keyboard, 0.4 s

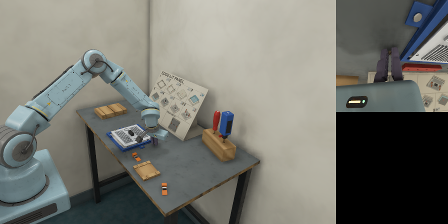R -44 662 1032, 9 98 19, -88 -1 47, 7. Base. Camera 1481, 2 43 90, 100 -4 0

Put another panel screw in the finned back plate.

> a1 r12 w1 k6 q6 l4 x7
